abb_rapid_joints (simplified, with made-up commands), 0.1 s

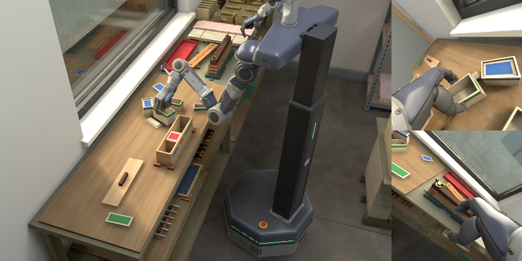R joints 86 71 -70 104 83 -77 -13, 443 -361 1031, 0 0 -100, 91 42 0, 43, tips 15 17 125, 23 76 125, 7 76 125, -10 41 66, -22 39 60. L joints 17 28 -18 91 -31 -110 72, 480 340 895, 0 0 -100, -10 -99 0, 51, tips 15 -14 124, 23 -80 125, 6 -80 125, -10 -41 58, -21 -41 53. Torso joints 601. Base. Camera -696 1473 2117, 50 -58 -64, -77 -64 -2
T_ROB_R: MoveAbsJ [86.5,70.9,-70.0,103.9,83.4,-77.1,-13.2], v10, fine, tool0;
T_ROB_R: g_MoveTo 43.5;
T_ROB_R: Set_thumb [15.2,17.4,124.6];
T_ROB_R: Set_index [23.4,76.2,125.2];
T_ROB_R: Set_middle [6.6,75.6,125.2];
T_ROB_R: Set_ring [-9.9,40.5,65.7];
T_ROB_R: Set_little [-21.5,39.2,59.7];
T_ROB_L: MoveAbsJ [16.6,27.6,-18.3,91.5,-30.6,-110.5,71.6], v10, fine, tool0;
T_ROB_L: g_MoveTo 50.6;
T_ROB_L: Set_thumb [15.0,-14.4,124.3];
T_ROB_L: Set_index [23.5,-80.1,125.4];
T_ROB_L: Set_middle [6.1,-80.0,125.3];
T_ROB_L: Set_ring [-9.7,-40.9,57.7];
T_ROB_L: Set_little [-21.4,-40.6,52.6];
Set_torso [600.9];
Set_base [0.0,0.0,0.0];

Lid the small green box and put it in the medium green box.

T_ROB_R: MoveAbsJ [86.5,71.0,-70.0,104.0,83.4,-77.1,-13.1], v10, fine, tool0;
T_ROB_R: g_MoveTo 43.4;
T_ROB_R: Set_thumb [15.3,18.0,124.6];
T_ROB_R: Set_index [23.8,75.8,125.2];
T_ROB_R: Set_middle [6.6,75.1,125.2];
T_ROB_R: Set_ring [-9.9,40.7,65.7];
T_ROB_R: Set_little [-21.2,39.3,59.1];
T_ROB_L: MoveAbsJ [20.5,28.4,-16.8,93.8,-30.3,-110.4,65.7], v200, fine, tool0;
T_ROB_L: g_MoveTo 35.6;
T_ROB_L: Set_thumb [16.3,-36.7,120.3];
T_ROB_L: Set_index [22.6,-68.4,124.2];
T_ROB_L: Set_middle [5.8,-68.8,123.1];
T_ROB_L: Set_ring [-9.7,-41.7,56.0];
T_ROB_L: Set_little [-21.4,-41.4,50.8];
